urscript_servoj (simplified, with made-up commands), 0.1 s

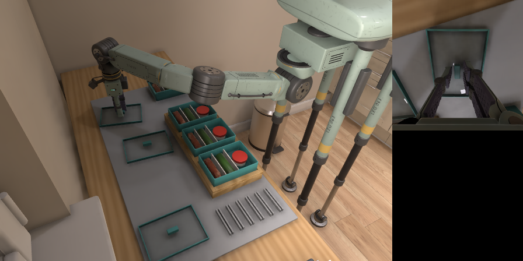R joints -9 107 94 66 73 93 -42, 796 -264 36, 0 1 -100, -26 -97 -1, 24. Torso joints 573. Base. Camera 897 640 715, -31 -67 -67, -90 43 0
servoj([-0.1523, 1.8650, 1.6471, 1.1528, 1.2749, 1.6259, -0.7324])
rq_move(204)
set_torso([0.573])
set_base([0.000, 0.000, 0.0000])

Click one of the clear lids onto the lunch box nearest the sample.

servoj([-0.1518, 1.8650, 1.6470, 1.1520, 1.2747, 1.6261, -0.7320])
set_base([0.000, 0.000, 0.0001])
